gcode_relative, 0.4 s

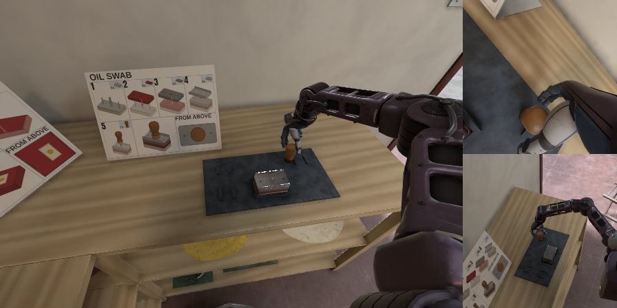R 529 -363 68, -42 0 -91, 91 0 -42, 69, tips 13 -1 105, 20 80 105, 5 80 105, -9 34 56, -18 33 50. Camera 128 -26 541, 66 -20 -72, -29 -96 0

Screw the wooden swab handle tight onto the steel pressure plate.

G91 G1 X0.0 Y0.1 Z0.0 A0.0 B0.0 C0.0 S39.2
M100 (thumb) 0.0 15.3 0.1
M100 (index) 0.0 -18.2 0.1
M100 (middle) 0.0 -18.0 0.1
